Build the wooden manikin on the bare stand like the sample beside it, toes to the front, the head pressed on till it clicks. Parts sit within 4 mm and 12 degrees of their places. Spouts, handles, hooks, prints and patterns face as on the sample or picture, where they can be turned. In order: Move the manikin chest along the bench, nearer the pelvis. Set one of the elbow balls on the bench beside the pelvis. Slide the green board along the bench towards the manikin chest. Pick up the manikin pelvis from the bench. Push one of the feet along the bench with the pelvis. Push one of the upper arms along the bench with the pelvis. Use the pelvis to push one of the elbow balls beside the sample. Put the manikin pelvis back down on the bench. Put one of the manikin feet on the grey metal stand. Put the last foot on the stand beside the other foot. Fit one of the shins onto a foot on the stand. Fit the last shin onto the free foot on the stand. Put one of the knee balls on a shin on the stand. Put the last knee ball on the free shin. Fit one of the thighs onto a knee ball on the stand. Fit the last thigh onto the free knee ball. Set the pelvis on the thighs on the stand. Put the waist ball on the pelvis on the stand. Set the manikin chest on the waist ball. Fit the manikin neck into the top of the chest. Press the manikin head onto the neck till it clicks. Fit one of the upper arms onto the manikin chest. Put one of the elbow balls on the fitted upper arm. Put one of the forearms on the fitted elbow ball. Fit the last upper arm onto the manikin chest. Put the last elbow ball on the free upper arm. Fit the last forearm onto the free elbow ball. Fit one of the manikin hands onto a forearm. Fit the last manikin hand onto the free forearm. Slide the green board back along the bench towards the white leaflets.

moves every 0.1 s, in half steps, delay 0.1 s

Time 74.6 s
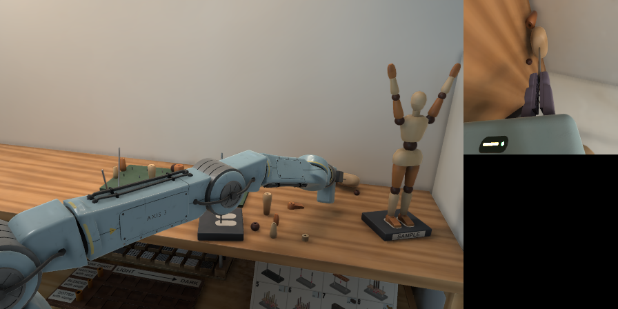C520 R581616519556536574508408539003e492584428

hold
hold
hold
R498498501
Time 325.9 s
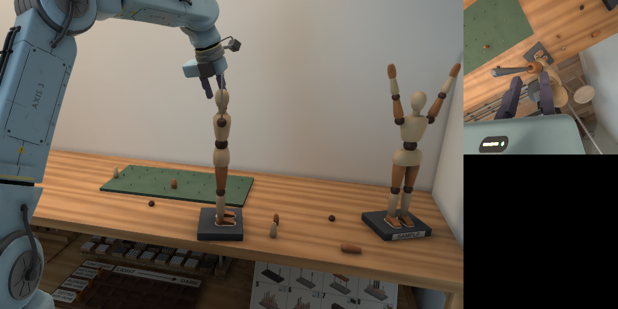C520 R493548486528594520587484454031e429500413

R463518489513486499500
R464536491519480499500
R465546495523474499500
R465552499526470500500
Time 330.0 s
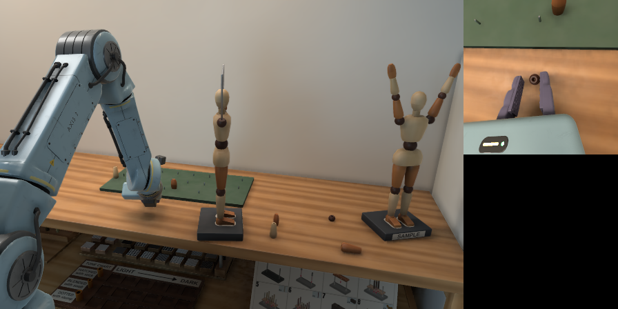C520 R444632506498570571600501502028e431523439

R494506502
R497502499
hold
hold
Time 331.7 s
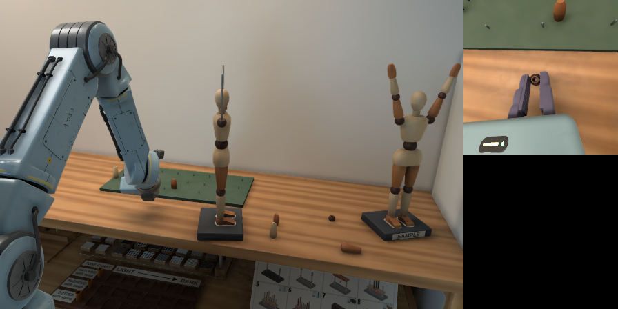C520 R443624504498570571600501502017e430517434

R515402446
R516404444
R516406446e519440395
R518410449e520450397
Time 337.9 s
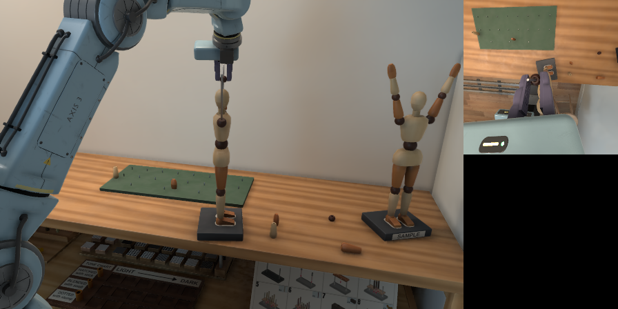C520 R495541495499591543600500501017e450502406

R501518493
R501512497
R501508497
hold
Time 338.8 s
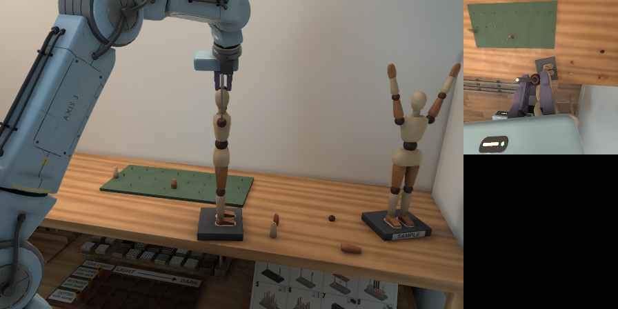C520 R495546493499590543600501501018e450501405

hold
R500498500
R504496498
R505490496
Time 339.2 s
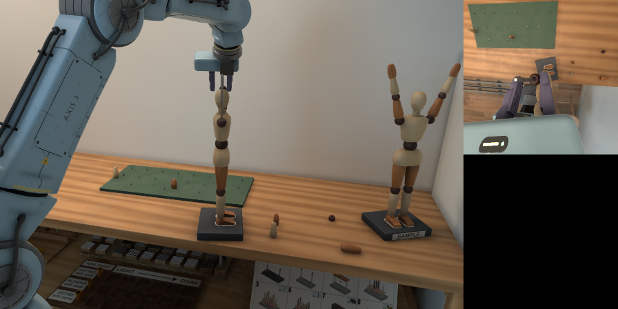C520 R495546493499590543600501501030e450501405

R502480490
R497464486
R490448480
R476454488500498500500
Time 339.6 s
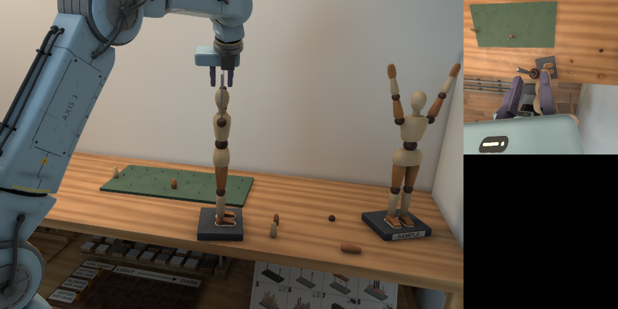C520 R495541491499590543600501501030e449500403

R456474508500494500500
R435500531502490499500
R421522545504486500500
R413538556507480501500e485500511
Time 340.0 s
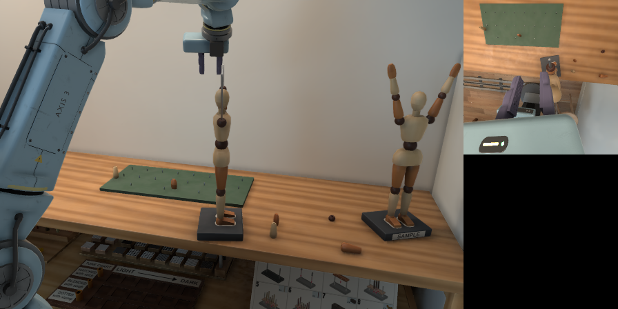C520 R487535492497590543600501505030e445498402

R414548559509476501500e493506516
R415552561509472501500e497510523
R416554558510468502500
R419558560510468504500
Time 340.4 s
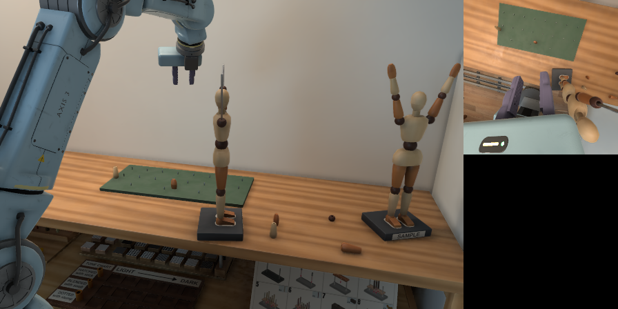C520 R468545505489587547597500522030e443499406

R422560558510470504500
R420560559510470504500
R420562559509468505500
R424564557509468505500
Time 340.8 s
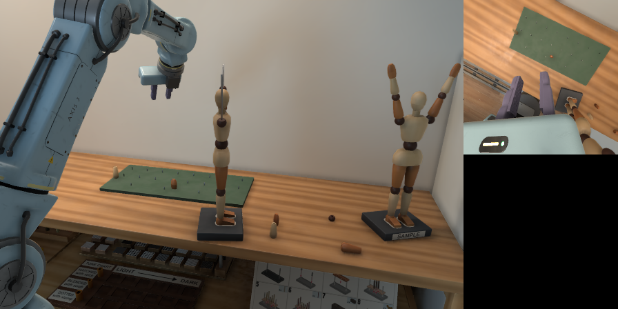C520 R450558517475583549590501544030e444505414

R423566555509470505500
R425568555509470507500
R425570555509468507500
R429574553508468508500e514576566
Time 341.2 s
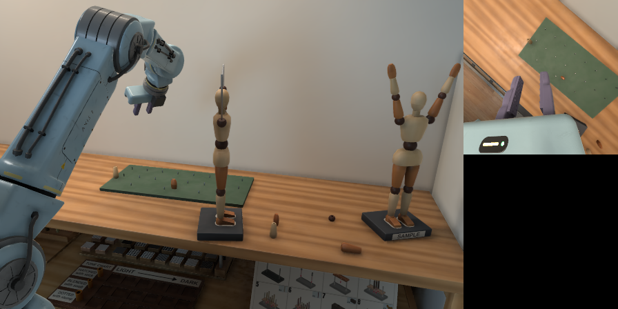C520 R434572530460579547577501564030e446515427

R430574551508470508500e510584565
R434578549508470508500
R437580546505472507500
R441584541505478507500
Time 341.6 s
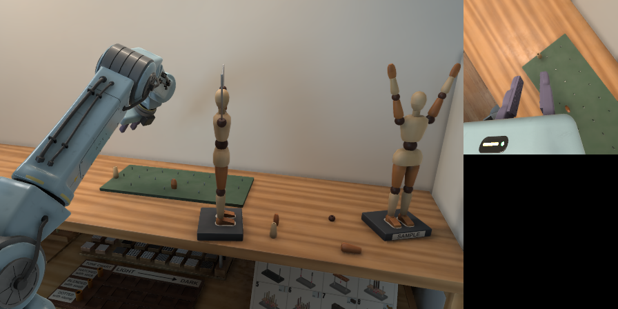C520 R418588541446574540560500580030e447533442

R449592538504484505500
R463586530503490503500
R477570518501494502500
R490552506
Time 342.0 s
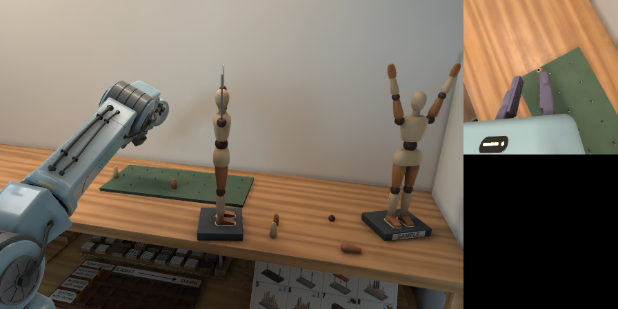C520 R408607549438571534549500587030e443552453

R496538502
R500524500
R500514500
R500508500
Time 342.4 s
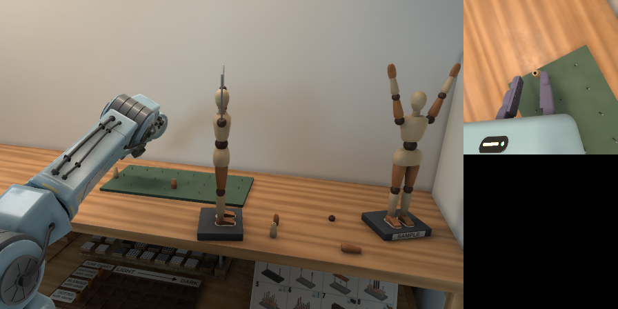C520 R406615550437570534548500588030e442559455

hold
hold
hold
R496508502
R493520505
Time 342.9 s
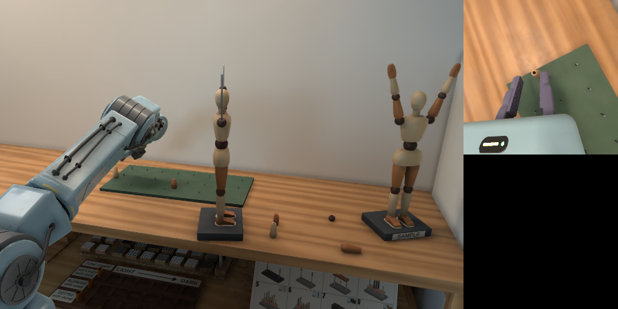C520 R406616550437570534548500588030e442559455

R490534506
R487542505
R488542503
R492536501
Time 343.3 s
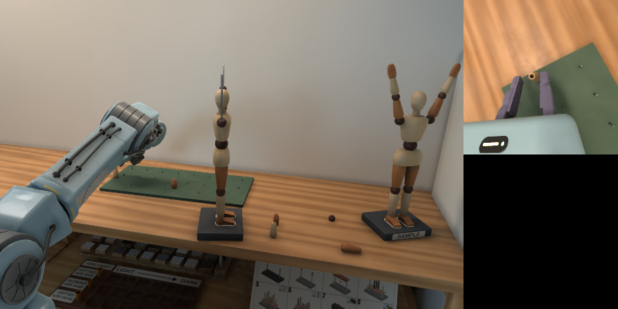C520 R404623552437570534548500588030e441564457

R495526498
R495518498
R497510497
R498508496
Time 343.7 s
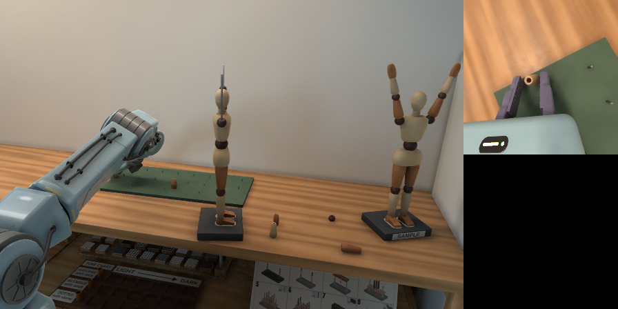C520 R403629551437570534548500588030e440567458

hold
hold
hold
R500500500500500500483
hold
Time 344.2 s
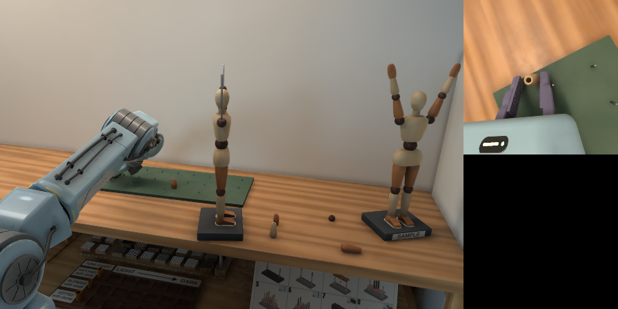C520 R403630551437570534548500588030e441567458

hold
hold
hold
R500500500500500500493
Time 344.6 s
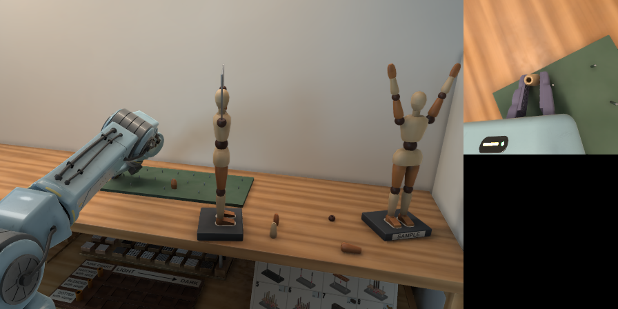C520 R403630551437570534548500588018e441567458

R500492500500500500504
R501476497
R509456490
R521436476e533442476
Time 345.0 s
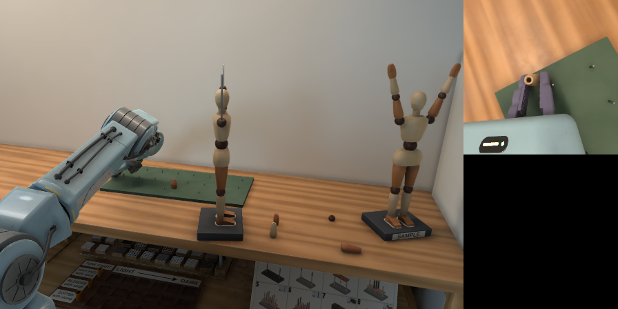C520 R403628551437570534548500588018e441565457

R538424465e543426463
R552416459e543422458
R559416459
R564416456
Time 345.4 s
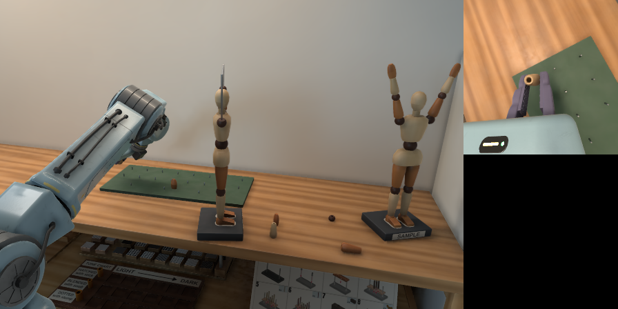C520 R410612544438570534548500588018e449551450

R567418457
R569418458500502500500
R572422459497508497500
R572424459493516494500
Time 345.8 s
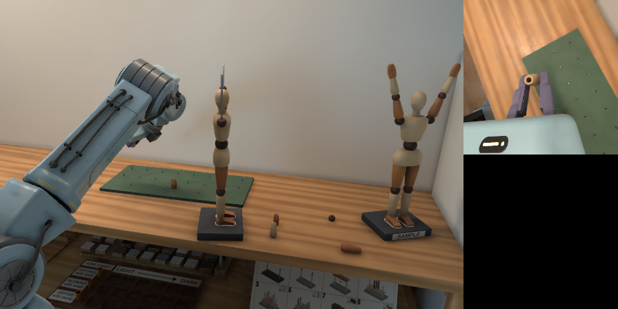C520 R424594535438570535548500588018e457536439

R572422459491526493500
R572424459488534492500
R574424459487536490500
R575424461485538491500e483444449
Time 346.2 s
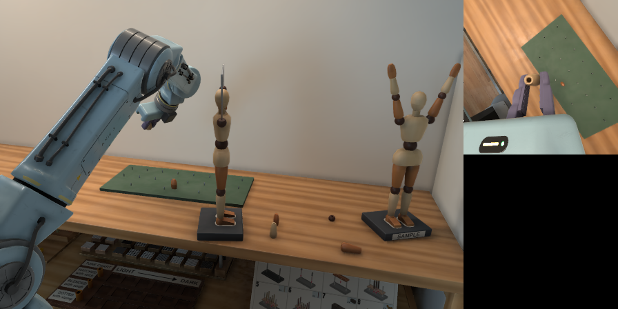C520 R440578526448576540563503577018e457521427

R575424461484538492500
R574422459484538493500
R571422458485538495500
R574422459483538496500
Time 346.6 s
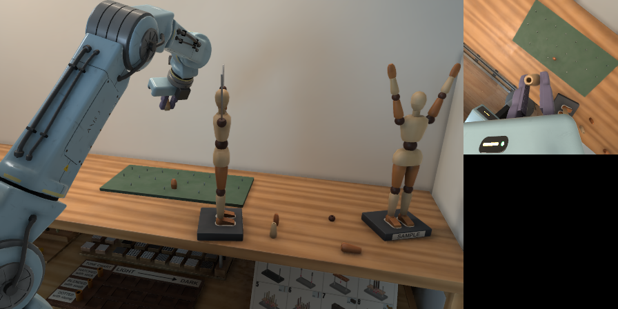C520 R456561517465583543583506556018e453510417

R574422459483534496500
R571420458486530497500
R567422457491522499500
R565424458496512500500
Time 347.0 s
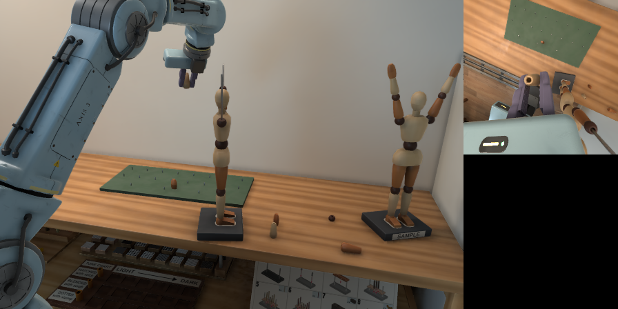C520 R472544507478589541594509532018e450506413

R558432463497506499500
R547446472
R535464479
R524478486
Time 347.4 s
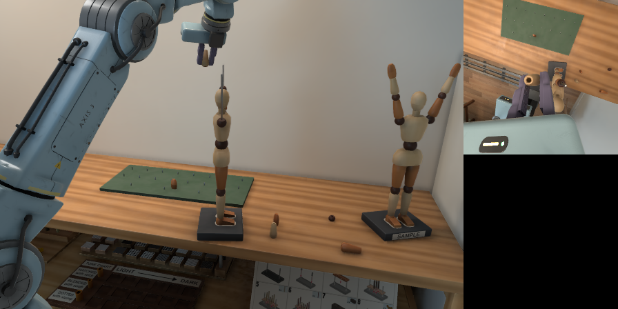C520 R484529499481590540596509525018e454508412

R514488492
R511496495
R509500496
hold
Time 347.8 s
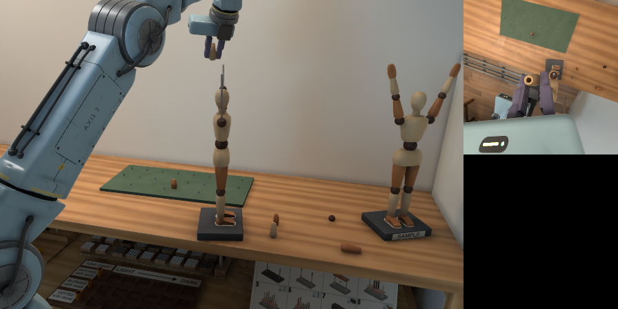C520 R488526497481590540596509526018e457509413

hold
hold
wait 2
R514504507
R528506515
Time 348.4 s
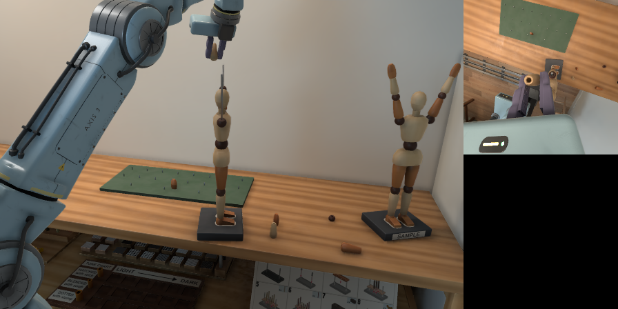C520 R489526497481590540596509525018e457509413

R528510516
R519508509
R510504504
R505506502
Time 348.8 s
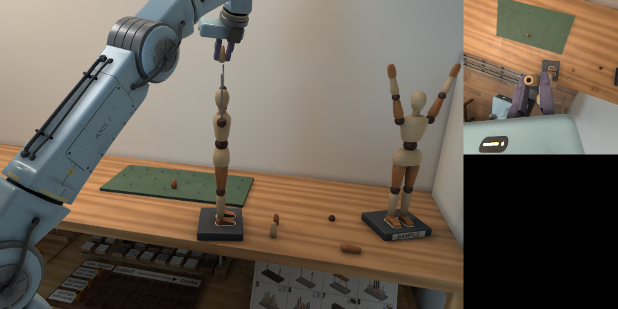C520 R494528499481590540596509525018e462516419

R502506499
R500508496
R501510497
R498510496
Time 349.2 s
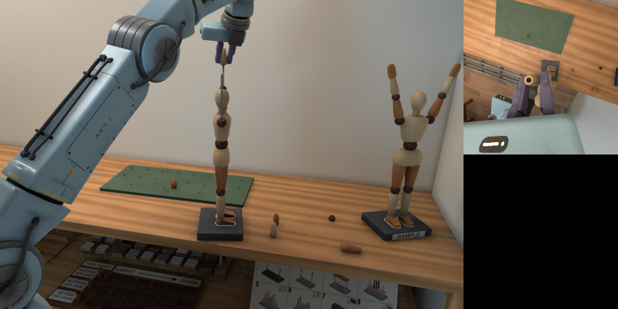C520 R495529499481590540596509525018e462516418

hold
hold
R500500500
hold
R499502498
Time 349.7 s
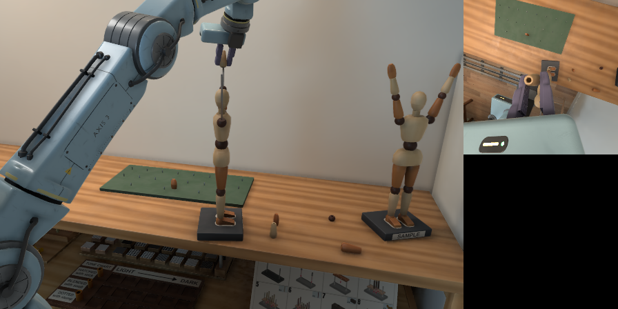C520 R495531499481590540596509525018e461514417

R500512496
R501524491
R501536487
R500542485e499476466
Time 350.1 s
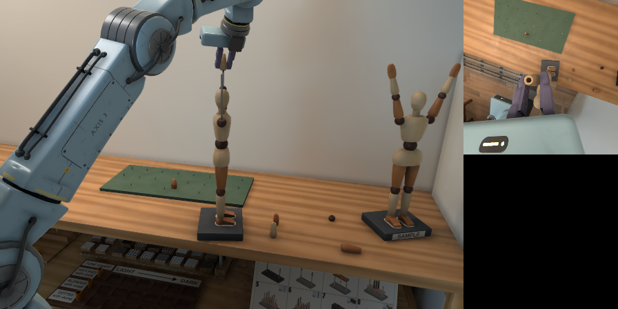C520 R495533498481590540596509525018e460512414

R498536486
R500524489
R498516494
R501510497
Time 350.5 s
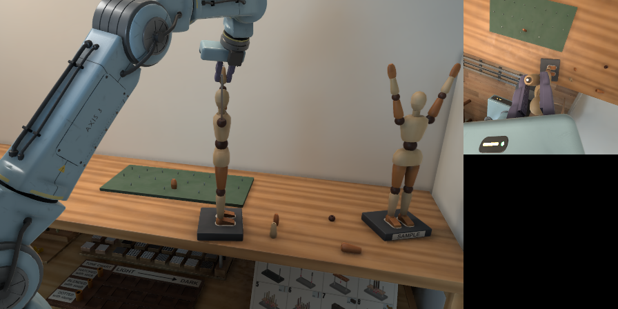C520 R494541495481590540596509526018e460508408

hold
hold
hold
R500502500500500500515
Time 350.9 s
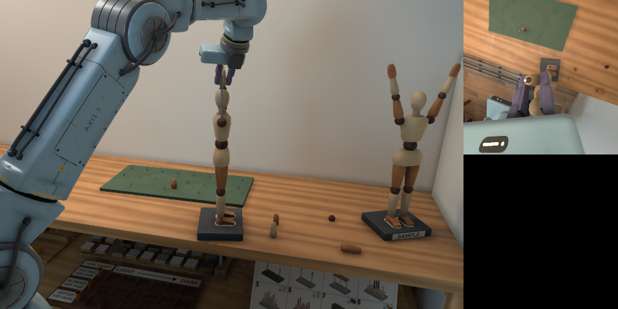C520 R495542495481590540596509526018e460508408

hold
R500500500
hold
hold
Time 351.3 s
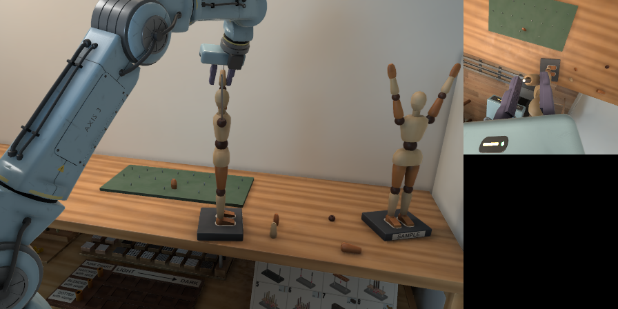C520 R495542495481590540596509525033e460508408

hold
R502500499
R504498498
R507488495
R509474490
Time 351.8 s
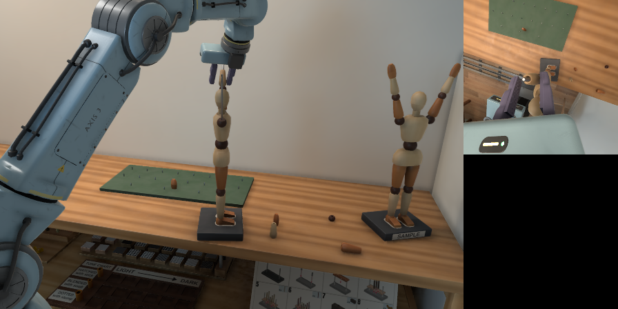C520 R495542495481590540596509526033e460508408

R513462473500496500500
R521454452500490500500
R530464436497478499500
R533490428496466500500
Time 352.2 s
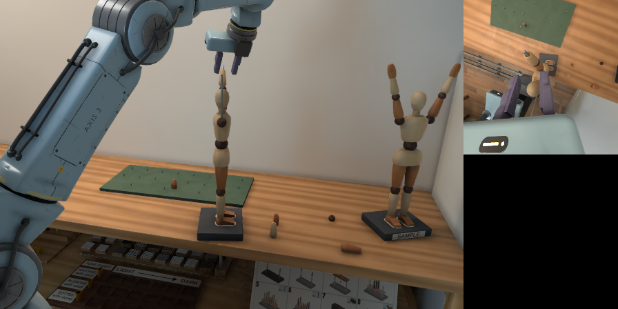C520 R499533487479590539595509531033e461507406

R534514430495456498500
R532524435497450497500
R528528447497446497500
R526530457496446495500
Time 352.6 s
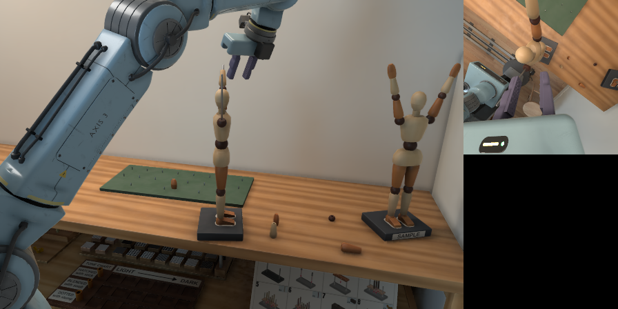C520 R506535472470591528580508560033e467508401

R525532461496444495500
R524530464496446495500
R526530468496446495500
R526532468498444494500
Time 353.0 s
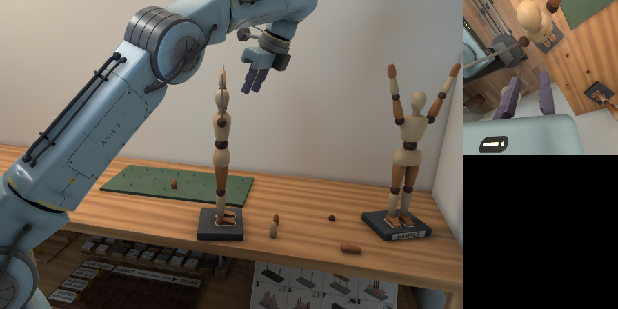C520 R511542464465593512550507586033e474513401

R530534468500442494500
R532536467499440492500
R533540469499434492500
R538546467501426493500
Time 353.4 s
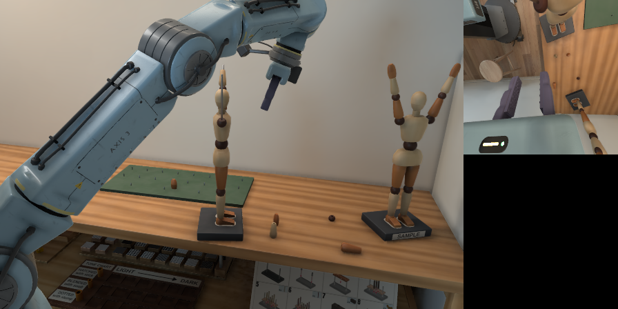C520 R518549457468595497509506599033e478518403

R545548468503422492500e520514492
R547550468505418491500
R547554472506418493500
R548554476506418493500
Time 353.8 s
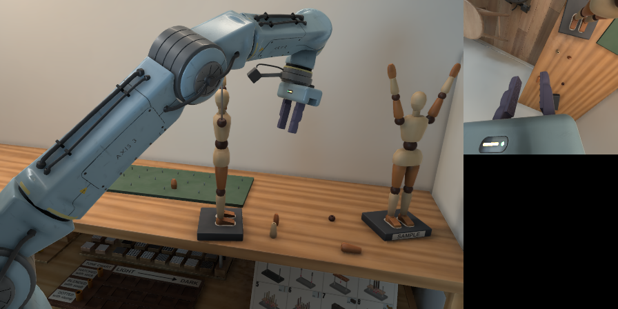C520 R528560450480597484452504587033e482520401

R550554479508416492500
R551554481508416494500
R550554486509418496500e526514470
R549556488510418498500e532518467
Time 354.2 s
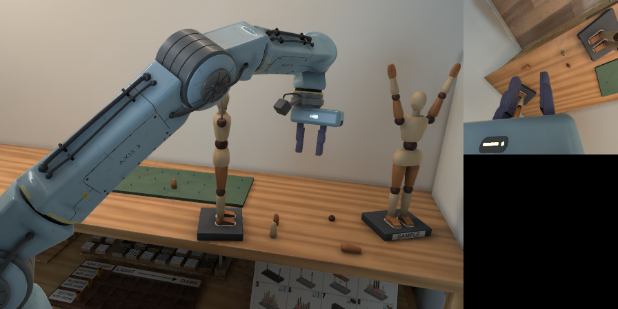C520 R538572446495598482410503543033e485522397

R550558490509418501500e531522470
R547556494509418501500e532524474
R548558495510418502500
R546556496510420502500
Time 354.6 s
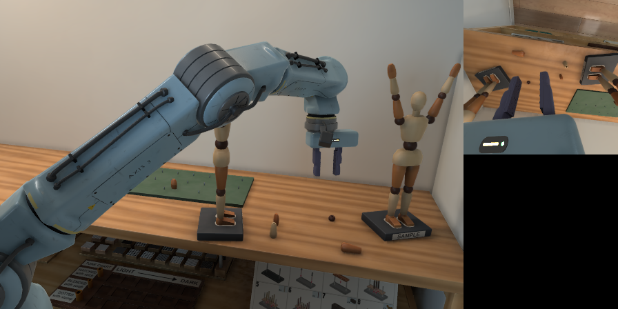C520 R549584444504599488402502482033e492527391

R545556499509422505500
R541552500507426506500
R539552501504432505500
R538554502504434505500
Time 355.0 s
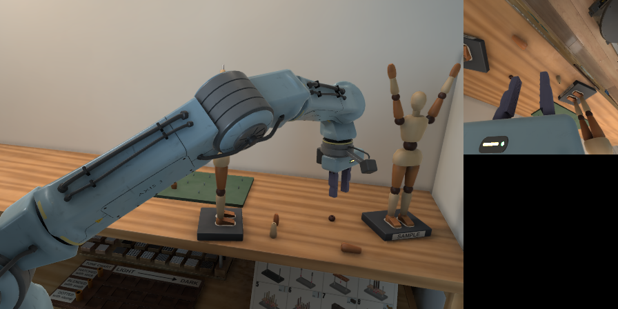C520 R559596444505600497428501431033e500536388

R539562506505438507500
R544572506502442506500
R540580507500452504500
R531580507502466504500
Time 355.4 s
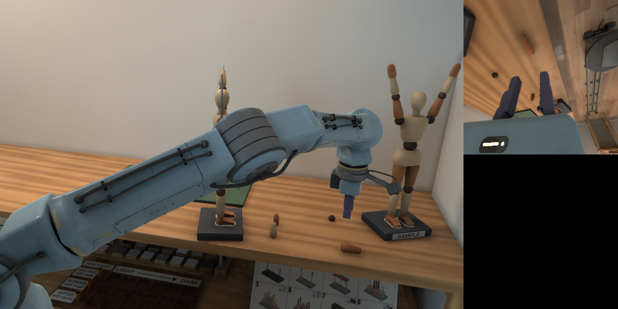C520 R568610445501600500465501406033e506550391

R523570503501478502500
R513552501e509546507
R503532503
R500520500
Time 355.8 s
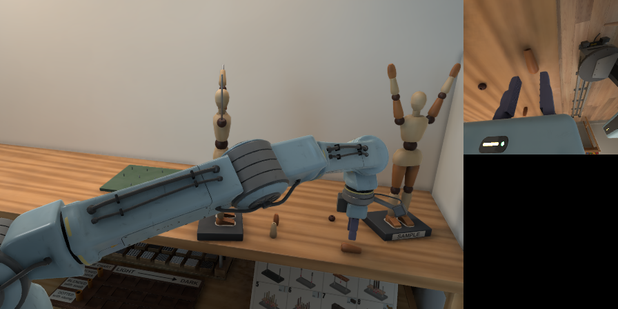C520 R572623446500600500477500403033e509564396

R500510500
R500504500
hold
hold
